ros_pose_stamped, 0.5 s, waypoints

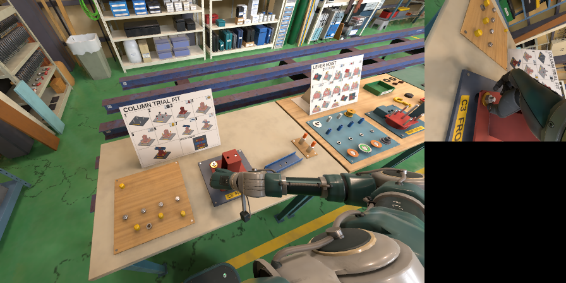R 411 -173 919, 42 -22 -88, 46 89 0, 20, tips 13 21 124, 15 70 125, 7 43 74, -10 40 66, -22 39 60. Base. Head -20 49. Camera 126 -32 1557, 61 -22 -76, -34 -94 0
pose: {position: {x: 0.4110, y: -0.1726, z: 0.9194}, orientation: {x: 0.229, y: 0.943, z: -0.059, w: 0.236}}
gripper: {position: 0.0204}
thumb: {thumb_x: 0.0126, thumb_y: 0.0209, thumb_z: 0.1245}
index: {index_x: 0.0150, index_y: 0.0696, index_z: 0.1250}
middle: {middle_x: 0.0066, middle_y: 0.0432, middle_z: 0.0736}
ring: {ring_x: -0.0098, ring_y: 0.0403, ring_z: 0.0658}
little: {little_x: -0.0215, little_y: 0.0393, little_z: 0.0597}
base: {forward: 0.0000, left: 0.0000, turn_left: 0.000}
head: {pan: -0.349, tilt: 0.859}

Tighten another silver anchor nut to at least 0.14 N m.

pose: {position: {x: 0.4013, y: -0.1818, z: 0.9193}, orientation: {x: 0.127, y: 0.962, z: -0.032, w: 0.239}}
gripper: {position: 0.0173}
thumb: {thumb_x: 0.0151, thumb_y: 0.0237, thumb_z: 0.1244}
index: {index_x: 0.0151, index_y: 0.0690, index_z: 0.1251}
middle: {middle_x: 0.0066, middle_y: 0.0434, middle_z: 0.0731}
ring: {ring_x: -0.0099, ring_y: 0.0403, ring_z: 0.0658}
little: {little_x: -0.0207, little_y: 0.0391, little_z: 0.0599}
base: {forward: -0.0002, left: 0.0001, turn_left: 0.001}
